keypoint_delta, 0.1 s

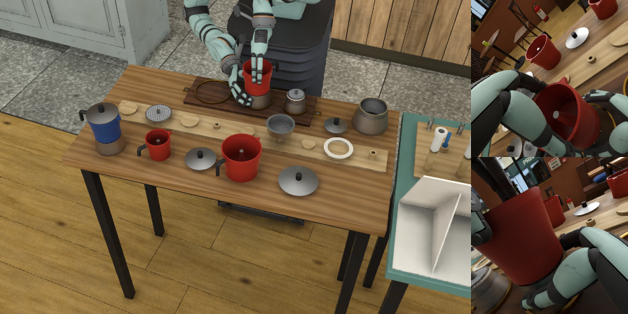R 49 948 1158, 83 28 -49, -51 0 -86, 70, tips 13 -2 104, 18 79 106, 4 82 106. L 50 864 1157, 0 100 0, 8 0 100, 81, tips 12 13 102, 18 -91 104, 4 -92 104. Base. Camera 1788, -1 73 69, 100 1 0

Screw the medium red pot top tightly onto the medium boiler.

R499501500493499488509500513t499530498i499481500m500487500 L500501501500500500500500500t500496502i500501501m500505501 B500500500
